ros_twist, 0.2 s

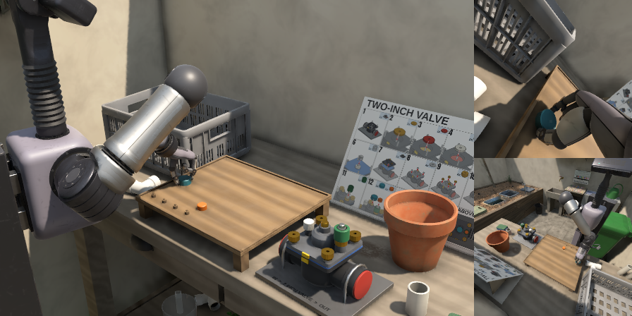R 402 128 71, -1 0 -100, 100 9 -1, 19, tips 13 17 104, 13 61 105, 6 36 55, -8 34 50. Base. Camera -179 -1133 768, 47 78 -42, 85 -53 -4

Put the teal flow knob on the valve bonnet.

twist: {linear: {x: 0.000, y: 0.000, z: 0.000}, angular: {x: 0.00, y: 0.00, z: 0.00}}
gripper: {position: 0.004}
thumb: {thumb_x: 0.000, thumb_y: 0.000, thumb_z: 0.000}
index: {index_x: 0.000, index_y: 0.000, index_z: 0.000}
middle: {middle_x: 0.000, middle_y: 0.000, middle_z: -0.007}
ring: {ring_x: 0.000, ring_y: 0.000, ring_z: -0.009}
cmd_vel: {linear: {x: 0.000, y: 0.000}, angular: {z: 0.00}}
